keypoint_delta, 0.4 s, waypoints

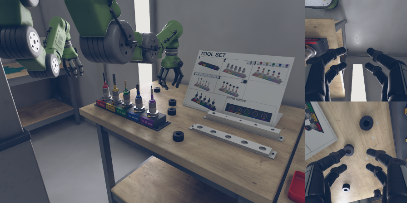R 75 304 951, -4 100 4, -89 -1 -46, 42, tips 18 -29 147, 18 29 147, -18 29 147, -18 -29 147. L -439 265 1089, 9 99 10, -75 0 67, 42, tips 18 29 146, 18 -29 146, -18 -29 147, -18 29 147. Base. Camera 425, -1 38 93, 100 4 0

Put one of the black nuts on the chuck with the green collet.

R511551537494500508522501472t500500500i500500500m500500500r500500500 L500500500497500503503500497t500500500i500500500m500500500r500500500 B500500500
